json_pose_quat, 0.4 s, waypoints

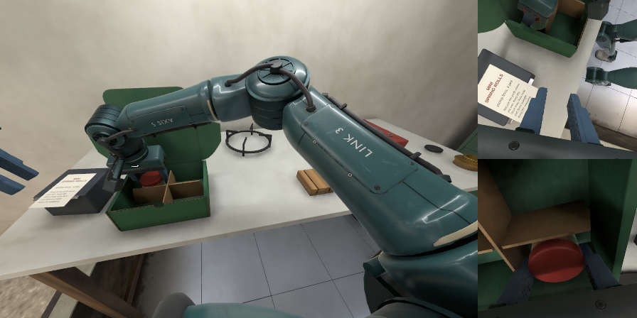R 522 94 54, 33 -4 -94, 13 99 0, 58. L 439 273 178, -1 -38 -92, -100 0 1, 28. Base. Head -19 36. Camera 112 -29 373, 77 -27 -58, -33 -94 0
{"right": {"position": [0.522, 0.094, 0.054], "rotation": [0.171, 0.064, 0.983, -0.011], "gripper": 0.058}, "left": {"position": [0.439, 0.273, 0.178], "rotation": [0.142, 0.694, -0.693, 0.135], "gripper": 0.028}, "base": [0.000, 0.000, 0.000], "head": [-0.336, 0.621]}

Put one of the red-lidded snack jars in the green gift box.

{"right": {"position": [0.522, 0.094, 0.055], "gripper": 0.073}}
